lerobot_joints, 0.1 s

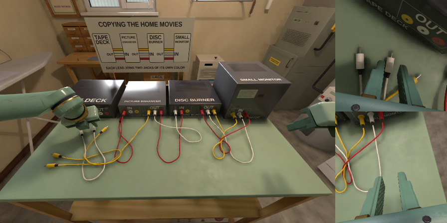R joints 136 90 -109 134 113 -100 75, 427 -378 174, 45 -1 -89, 0 -100 1, 22. L joints 114 57 -118 109 -137 78 -120, 556 331 41, 40 16 -90, 37 -93 0, 22. Torso joints 270. Base. Head 0 41. Camera 179 0 452, 75 0 -66, 0 -100 0
{"right_j1.pos": 135.6, "right_j2.pos": 89.7, "right_j3.pos": -109.1, "right_j4.pos": 133.5, "right_j5.pos": 113.0, "right_j6.pos": -99.7, "right_j7.pos": 74.5, "right_grip.pos": 20, "left_j1.pos": 113.7, "left_j2.pos": 56.9, "left_j3.pos": -118.1, "left_j4.pos": 109.1, "left_j5.pos": -137.4, "left_j6.pos": 77.8, "left_j7.pos": -120.4, "left_grip.pos": 20, "t1.pos": 269.7, "forward.pos": 0.0, "left.pos": 0.0, "turn_left.pos": 0.0, "pan.pos": 0.0, "tilt.pos": 41.4}

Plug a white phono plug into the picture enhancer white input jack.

{"right_j1.pos": 135.7, "right_j2.pos": 89.8, "right_j3.pos": -109.1, "right_j4.pos": 133.5, "right_j5.pos": 113.0, "right_j6.pos": -99.7, "right_j7.pos": 74.5, "right_grip.pos": 20, "left_j1.pos": 110.9, "left_j2.pos": 56.0, "left_j3.pos": -118.3, "left_j4.pos": 107.5, "left_j5.pos": -139.1, "left_j6.pos": 76.1, "left_j7.pos": -117.6, "left_grip.pos": 20, "t1.pos": 269.7, "forward.pos": 0.0, "left.pos": 0.0, "turn_left.pos": 0.0, "pan.pos": -0.1, "tilt.pos": 41.3}
